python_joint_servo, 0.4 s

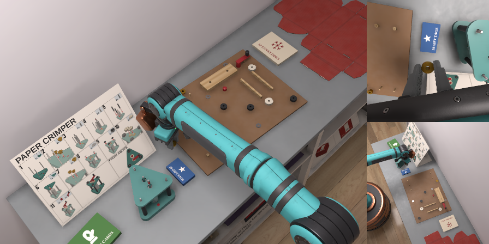R joints -22 0 98 0 81 -18, 617 221 174, 0 0 -100, -64 77 0, 22. Camera -152 376 1403, 55 -14 -82, -34 -94 -7
arm.servo_j([-0.379, 0.002, 1.714, -0.005, 1.421, -0.320])
arm.gripper.move(0.022)

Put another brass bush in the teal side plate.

arm.servo_j([-0.591, -0.036, 1.703, 0.003, 1.474, -0.056])
arm.gripper.move(0.021)
